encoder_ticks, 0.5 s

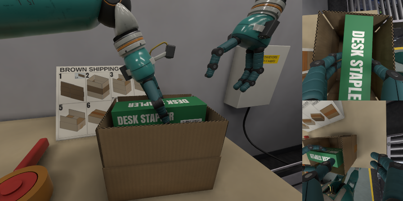R joints 71 54 -36 82 -86 100 -54, 519 -203 247, -3 36 -93, 9 -93 -36, 87, tips 0 -52 146, 12 51 147, -12 52 147. L joints 78 37 -58 95 -96 75 -105, 472 -26 178, 6 -42 -91, -99 -11 -1, 52, tips 0 42 146, 12 -27 147, -12 -27 147. Torso joints 484. Base. Head 0 20. Camera 201 0 301, 94 0 -34, 0 -100 0
2852,2657,1642,2983,1064,3188,1428,87,0,-52,146,12,51,147,-12,52,147,2933,2474,1390,3126,956,2904,854,52,0,42,146,12,-27,147,-12,-27,147,484,0,0,2048,2047,2276

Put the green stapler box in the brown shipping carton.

2851,2657,1642,2984,1064,3187,1428,86,0,-52,146,12,51,147,-12,51,146,2846,2440,1331,3079,878,2814,809,37,0,15,140,12,-6,140,-12,-6,140,484,0,0,2048,2047,2276
